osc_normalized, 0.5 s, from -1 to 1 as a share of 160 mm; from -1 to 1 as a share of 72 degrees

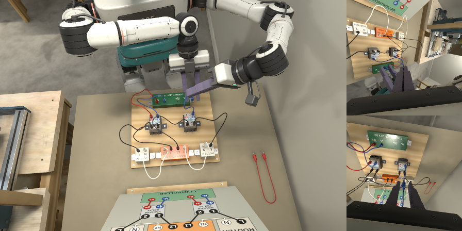R 428 91 212, 49 -2 -87, 19 98 9, 28. L 461 71 312, -25 -66 -71, 11 -75 66, 2. Base. Camera 790 -64 930, -39 9 -91, 26 97 -2

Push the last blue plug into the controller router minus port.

[0.014, 0.002, 0.000, 0.000, 0.002, 0.000, 1.00, 0.000, 0.000, 0.000, 0.000, 0.000, 0.000, 0.94, 0.000, 0.000, 0.000]
